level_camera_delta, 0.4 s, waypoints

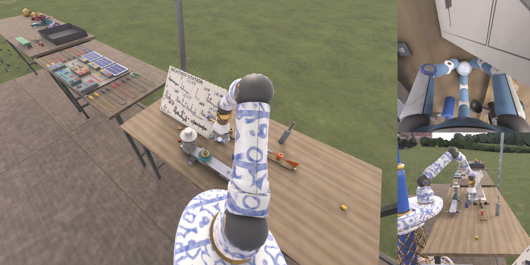R 122 738 565, 0 100 0, 94 0 35, 29, tips 0 -21 147, 20 11 147, -20 12 147. Base. Head -14 50. Camera 755, 0 77 64, 100 0 0

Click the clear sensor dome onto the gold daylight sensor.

R500494499499500500477t500513494i484491491m516490491 B500500500 E501500
